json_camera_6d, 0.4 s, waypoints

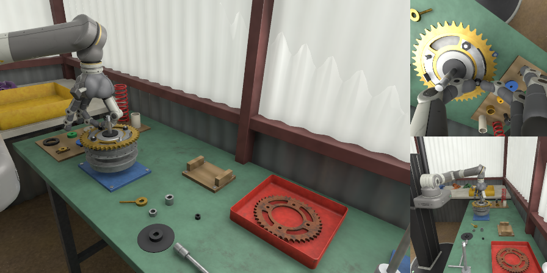R -338 -33 864, -4 90 44, -97 -14 20, 8, tips 0 -18 159, 30 97 175, 0 13 161, -30 99 175. Base. Camera 1243, 5 -90 -44
{"arm": {"position": [-0.338, -0.033, 0.864], "rotation": [-0.242, 0.414, -0.878, -0.969, -0.143, 0.200], "gripper": 0.008, "thumb": [0.000, -0.018, 0.159], "index": [0.030, 0.097, 0.175], "middle": [0.000, 0.013, 0.161], "ring": [-0.030, 0.099, 0.175]}, "base": [0.000, 0.000, 0.000]}

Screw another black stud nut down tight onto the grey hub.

{"arm": {"position": [-0.338, -0.032, 0.864], "rotation": [-0.234, 0.418, -0.878, -0.971, -0.142, 0.191], "gripper": 0.012, "thumb": [0.000, -0.021, 0.159], "index": [0.030, 0.101, 0.174], "middle": [0.000, 0.016, 0.161], "ring": [-0.030, 0.101, 0.174]}, "base": [0.000, 0.000, 0.000]}
